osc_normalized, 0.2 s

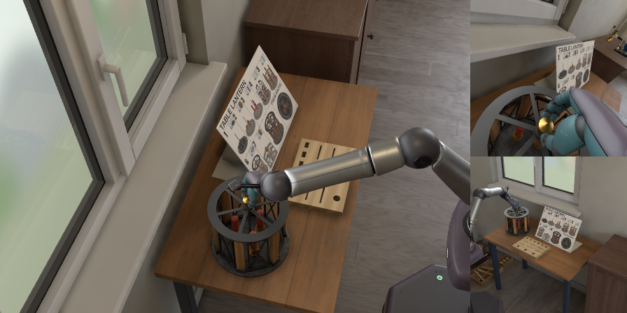R 730 103 239, 24 10 -97, 40 -92 0, 20, tips 9 28 124, 25 63 126, 6 64 125, -10 43 56, -22 42 51. Base. Camera 410 1055 1631, 22 -60 -77, -96 -28 -5

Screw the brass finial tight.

[0.000, 0.000, 0.000, 0.000, 0.000, 0.000, 0.54, -0.057, -0.112, 0.029, 0.014, 0.073, 0.019, 0.001, 0.063, 0.019, 0.000, 0.000, 0.000, 0.000, 0.000, 0.000, 0.000, 0.000, 0.000]
